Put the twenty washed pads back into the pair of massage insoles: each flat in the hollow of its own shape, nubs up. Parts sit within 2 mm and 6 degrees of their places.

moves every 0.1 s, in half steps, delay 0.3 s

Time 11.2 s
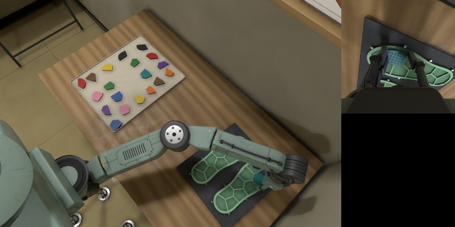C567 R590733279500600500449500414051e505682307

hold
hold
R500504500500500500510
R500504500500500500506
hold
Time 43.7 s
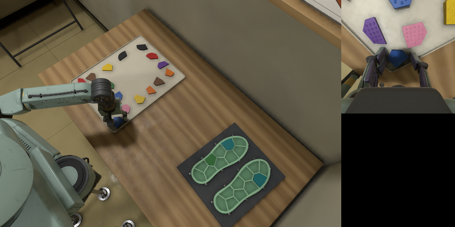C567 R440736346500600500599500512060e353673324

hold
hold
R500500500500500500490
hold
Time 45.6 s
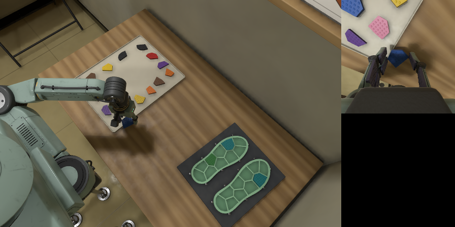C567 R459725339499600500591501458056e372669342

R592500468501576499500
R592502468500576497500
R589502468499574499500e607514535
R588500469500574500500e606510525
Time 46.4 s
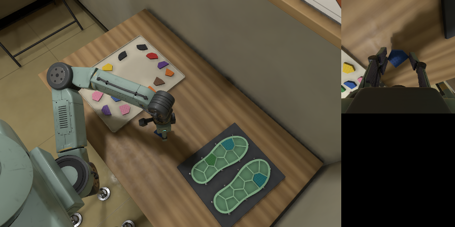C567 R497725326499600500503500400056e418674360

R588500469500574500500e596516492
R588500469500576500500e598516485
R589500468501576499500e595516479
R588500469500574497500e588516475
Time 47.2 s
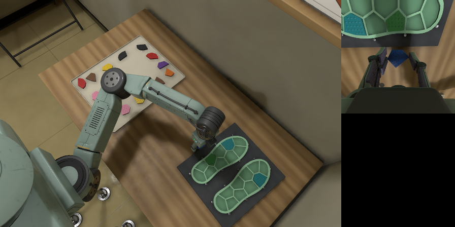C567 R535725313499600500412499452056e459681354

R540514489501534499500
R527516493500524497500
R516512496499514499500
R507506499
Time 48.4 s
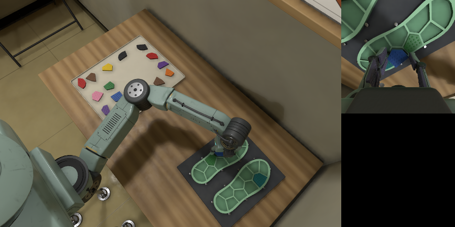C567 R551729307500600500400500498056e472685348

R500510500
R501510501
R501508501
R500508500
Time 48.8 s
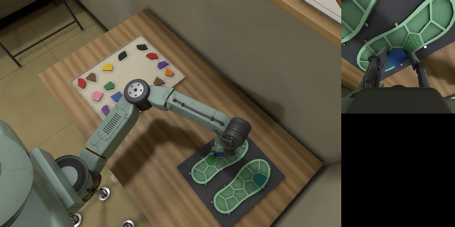C567 R551730307500600500400500498056e472686348

hold
R500502500
hold
hold
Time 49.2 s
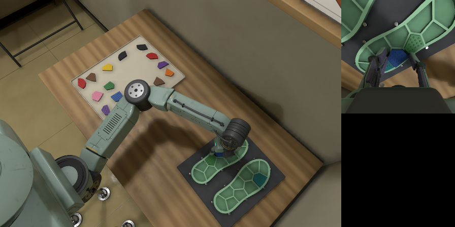C567 R551732307500600500400500498056e472687348

hold
R500502500500500500510
R500502500500500500506
hold
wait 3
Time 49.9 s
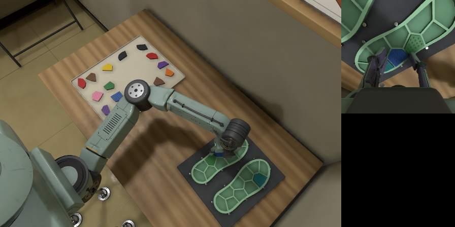C567 R551732307500600500400500498062e472687348

R500496500
R499488501e499488499
R496478510500498500500e493484501
R489474523500494500500e484486507
R473478552500486500500e460492522
R456484583500478500482e436494535
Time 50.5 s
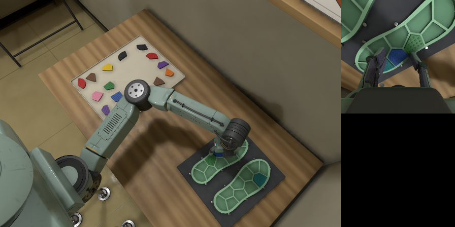C567 R551731307500600500400500498062e472685348

R443492604500474500500e419498541
R437498616500472500500e412502539
R436500620500470500500e406492533
R436500620499470501500e409472522
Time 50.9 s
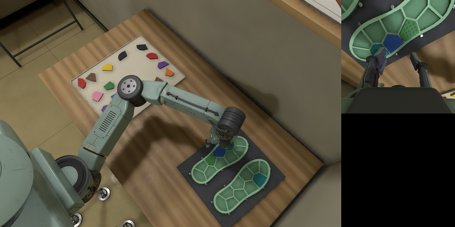C567 R546727317500600500401500489061e464684352

R437500618500470503500e416476515
R437500618501470501500e424494514
R437500618500470500500e431506512
R434500618500470500500e438504508
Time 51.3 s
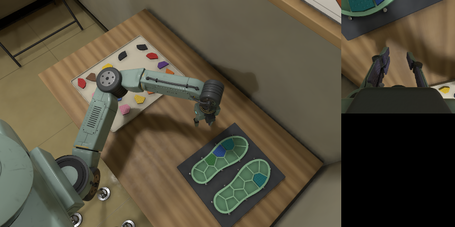C567 R531726345500600500406500466044e441680360

R436500620501470501500e445500504
R438500617501472501500e458502503
R438500617501470501500e465502501
R437502616501470501500e469504500
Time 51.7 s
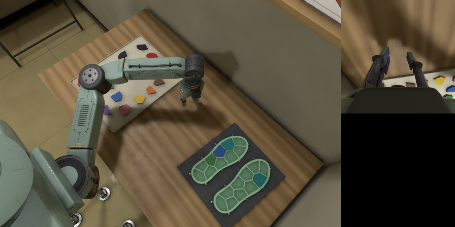C567 R517726370500600499416500446044e427681362

R440506610503472500500e479504501
R447512597503476500500e489510503
R460518576500482500500e492510500
R471520554500488500500
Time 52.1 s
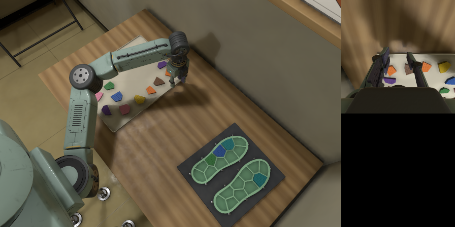C567 R506726392500600499428499431044e422682362

R484516532503492500500
R494510514503496500500
hold
hold
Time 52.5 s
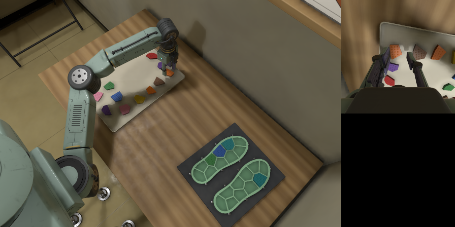C567 R496730409500600499439499421044e420684363

hold
R500500500
hold
hold
R500508500
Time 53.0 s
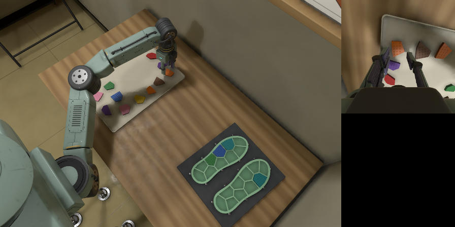C567 R496731410500600500439500420044e420684363

R500516500500502500500
R500522500
R500520500
R500516500
hold
R500502500
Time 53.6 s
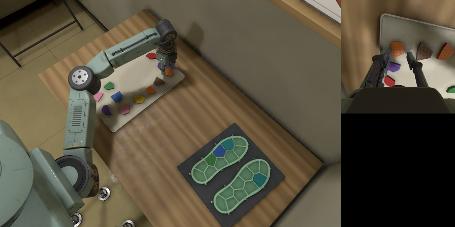C567 R496734410500600500439500421044e420687363

R500500500500500500484
hold
hold
hold
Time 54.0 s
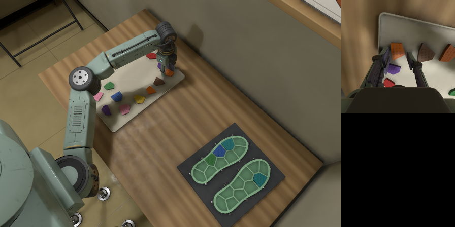C567 R496736410500600500439500421044e419687363

hold
hold
hold
R500500500500500500490
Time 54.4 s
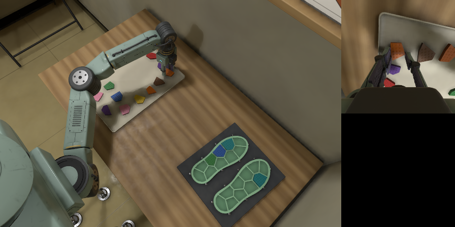C567 R496736410500600500439500421035e420687363

hold
hold
hold
hold
R500490500
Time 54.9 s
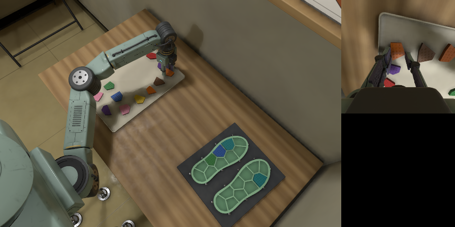C567 R496736410500600500439500421035e420687363

R501478499
R504462490500498500500
R507452476500492500500e500470494
R516460442500482500500e492468494
R526472410500472500500e487476496
R533486386499466501500e487484496
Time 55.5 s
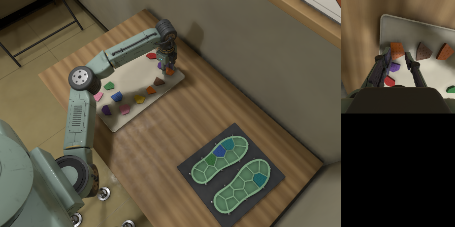C567 R496730409500600500440500420035e420684363

R536494374497462500500e494488497
R539500369497460500500e503488497
R538502370497460500500e510482496
R539502369497458500500
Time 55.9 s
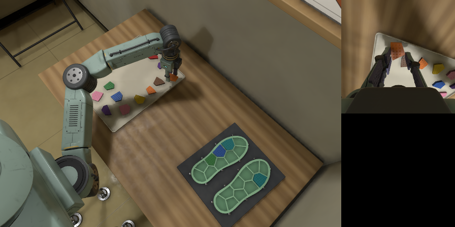C567 R502725390500600501457501410035e417679361

R539500369500458500500
R539500369500460500500e541476493
R539500366499460499500e547470490
R539500369497460500500e555470488
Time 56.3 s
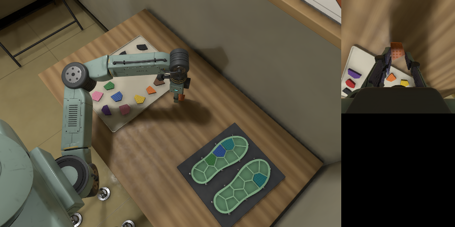C567 R509725366500600501482501402035e419676361

R540500367497460500500e564478488
R540500367497460500500e578500491
R538500373499460499500e579500486
R538500376499462499500e585508484
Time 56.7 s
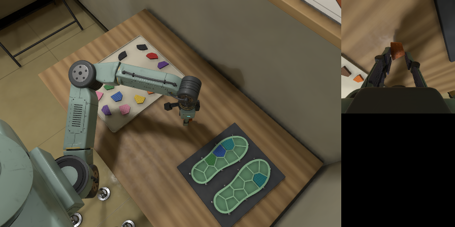C567 R516725339500600501510501401035e429671359

R535502384499464499500e588512478
R529506404499470499500e572506476
R523510418499474499500e560494475
R519514439499482499500e544494479
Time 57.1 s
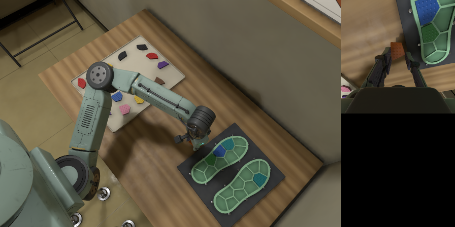C567 R525725309500600501541501409035e450671355

R513516459500488500500e531500486
R507514479e517500492
R503506492499496499500
R500502497
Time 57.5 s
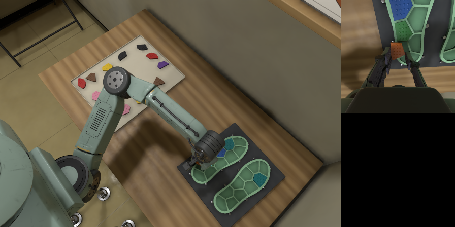C567 R530728293500600501555501417035e460670350

hold
hold
hold
hold
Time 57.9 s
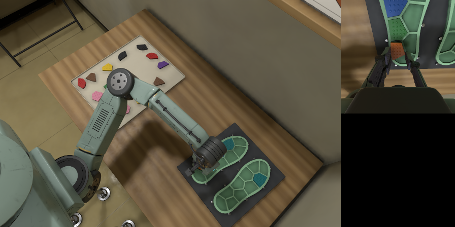C567 R530729291500600500558500418035e461670350

R500506500
R500510500
R500514500
R501514499
R501514499
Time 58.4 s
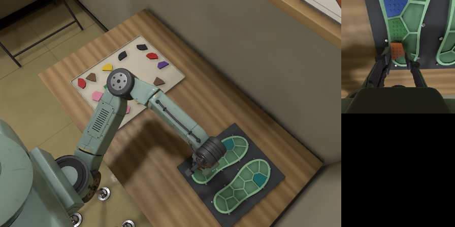C567 R530730291500600500557500418035e461670350

R500510500
R500508500
R500504500
hold
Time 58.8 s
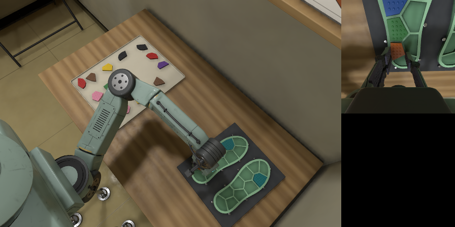C567 R530732291500600500557500418035e461671350

hold
hold
R500502500500500500510
R500502500500500500506
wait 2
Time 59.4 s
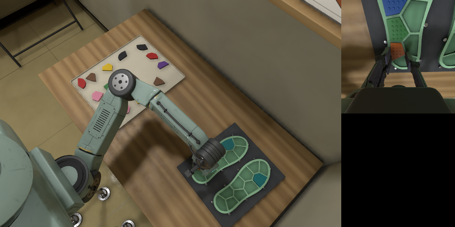C567 R530733291500600500557500418035e462672350

R500500500
R500494500
R496482504
R493470513
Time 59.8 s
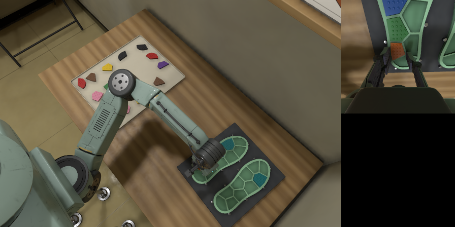C567 R530733291500600500557500418041e462672350

R479468535
R460476565e432492525
R443488590499498501500e406500533
R434494607e391510535
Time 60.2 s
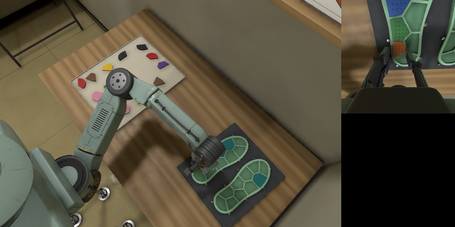C567 R528728295500600500557500418041e458670351

R431498610500496500500e387520530
R429500613501496501500e388522523
R430502614e391522515
R430502614501498501500e397520506
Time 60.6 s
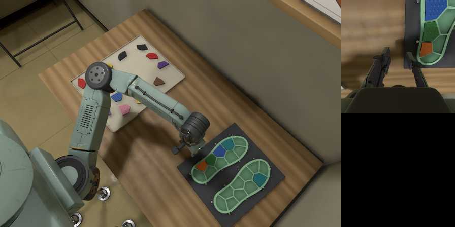C567 R515726315501600500559499419041e436672359

R429502616e400522501
R429500613501496501500e408522495
R431500610e421520491
R431500610501498501500e428516487
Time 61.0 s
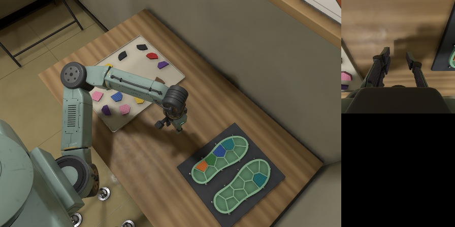C567 R502726336501600500560499420041e418676361

R431500613501498501500e435514485
R430500614501496501500e444514486
R429500616e453514487
R430500614500496500500e458496483
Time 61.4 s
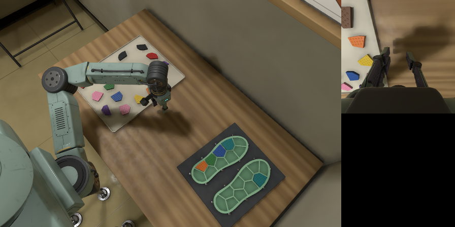C567 R486726363500600500562499421041e397681358

R429500616e468478481
R430498614501498501500e477482486
R429500616503496500500e490498496
R431500613e499506501
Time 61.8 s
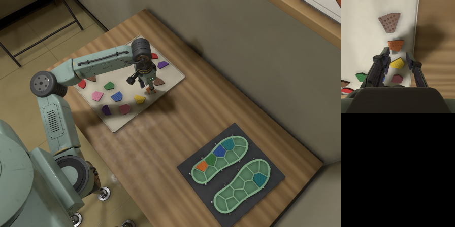C567 R473726384500600499564499423041e389683356

R430500614e508506506
R431500616503498503500e521504510
R437506607503496503500e530502513
R443510599
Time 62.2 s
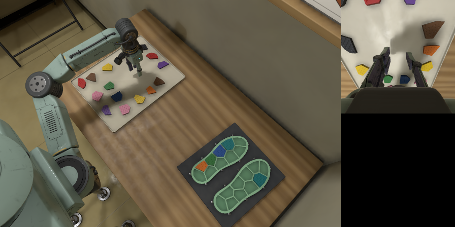C567 R456726411501600499565499424041e387682355

R451514582503498500500
R463520565
R477520542
R491512523
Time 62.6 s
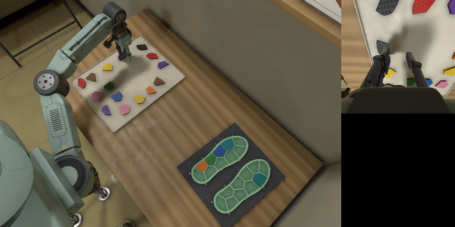C567 R444727429500600499566499425041e392682357

R499504510
hold
hold
hold
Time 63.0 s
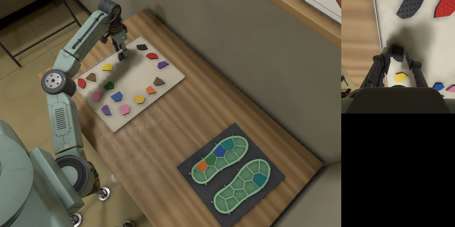C567 R439731437500600499567499425041e397685359

hold
hold
R500508500500498500500
R500516500
R500522500500498500500
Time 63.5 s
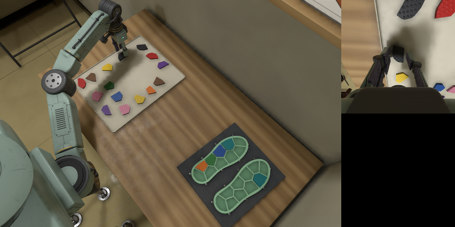C567 R439731437500600500567500425041e397685359

R501524501
R500516500
R500508500
hold
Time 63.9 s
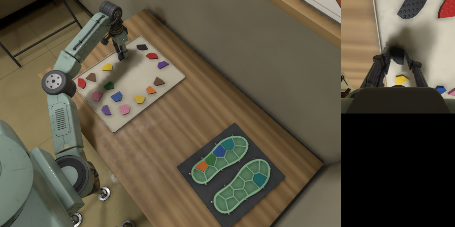C567 R439735437500600500568500426041e396687359

hold
R500500500500500500484
hold
hold
hold
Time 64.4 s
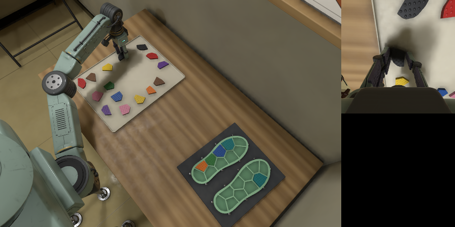C567 R439736437500600500568500426041e396688359

hold
hold
hold
hold
